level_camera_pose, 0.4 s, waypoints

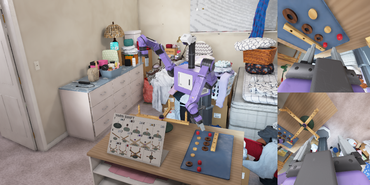R 18 432 1902, 0 100 0, -52 0 86, 94. L 432 861 1492, 39 91 9, -21 0 98, 55. Base. Camera 1770, -2 34 94, 100 6 0
R505608726500600500448500586094 L608715623539591509479500598055 B500500500

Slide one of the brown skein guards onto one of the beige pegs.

L621730619544589504491500600055 B499500500
